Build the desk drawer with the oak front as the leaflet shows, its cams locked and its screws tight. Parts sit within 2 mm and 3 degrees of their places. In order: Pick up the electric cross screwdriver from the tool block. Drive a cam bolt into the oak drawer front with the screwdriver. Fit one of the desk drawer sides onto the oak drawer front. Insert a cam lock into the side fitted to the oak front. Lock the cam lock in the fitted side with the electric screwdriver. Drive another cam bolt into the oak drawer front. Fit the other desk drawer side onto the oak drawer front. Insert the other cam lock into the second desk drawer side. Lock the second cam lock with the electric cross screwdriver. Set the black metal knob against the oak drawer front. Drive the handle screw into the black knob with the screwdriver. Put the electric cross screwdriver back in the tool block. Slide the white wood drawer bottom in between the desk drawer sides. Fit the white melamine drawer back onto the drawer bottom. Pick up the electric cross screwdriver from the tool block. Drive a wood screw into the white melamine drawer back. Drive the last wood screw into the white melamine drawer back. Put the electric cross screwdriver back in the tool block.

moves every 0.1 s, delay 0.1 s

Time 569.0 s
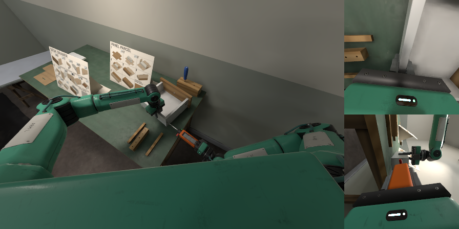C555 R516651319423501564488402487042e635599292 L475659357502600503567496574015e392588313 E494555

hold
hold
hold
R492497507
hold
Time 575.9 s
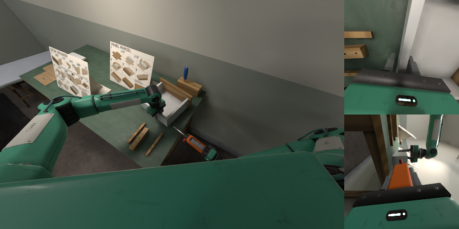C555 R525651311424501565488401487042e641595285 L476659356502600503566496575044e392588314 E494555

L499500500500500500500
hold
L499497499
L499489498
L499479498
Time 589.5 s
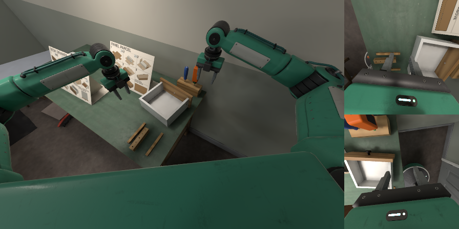C555 R542600375501600502588500453066e619564324 L435612359502600503566496575044e363563297 E494555

done
